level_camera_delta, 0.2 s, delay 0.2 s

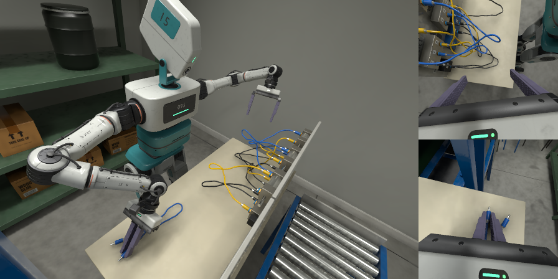R -189 746 306, -32 81 -49, -84 -1 54, 12. L 365 509 974, -15 91 -38, -93 0 38, 128. Base. Camera 764, 8 59 80, 99 -14 0

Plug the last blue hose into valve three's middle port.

R500463500500500500488 L500500500 B500500500
